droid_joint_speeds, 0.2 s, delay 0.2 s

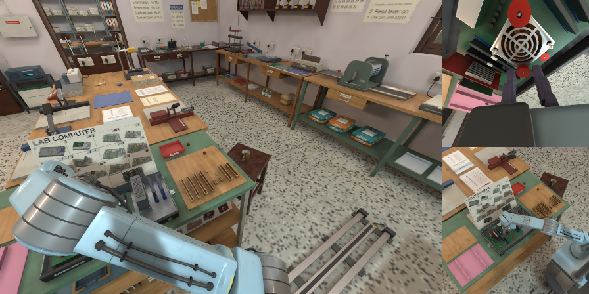R joints -55 51 -34 76 8 73 38, 553 371 100, 1 0 -100, -65 -76 0, 27. Torso joints 448. Base. Camera 13 140 669, 67 -41 -62, -52 -85 0

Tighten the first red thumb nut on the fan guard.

[0.12, -0.10, 0.29, 0.11, -0.19, -0.16, -1.33, 0.63, -0.001, 0.000, 0.000, 0.00]
